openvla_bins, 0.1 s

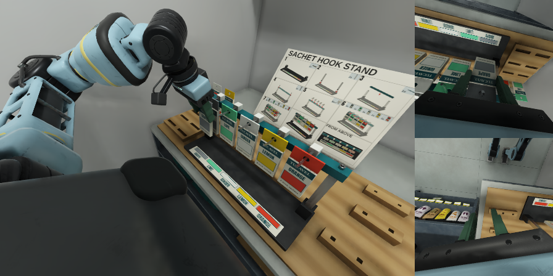R 313 198 119, 0 75 66, -85 -34 39, 32. L -11 -72 464, 31 54 79, -61 -52 59, 54. Base. Head 51 41. Camera 1296, 0 -75 -66

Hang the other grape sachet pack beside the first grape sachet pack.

128 128 128 128 128 128 75 130 128 130 128 128 128 102 128 128 128 128 128
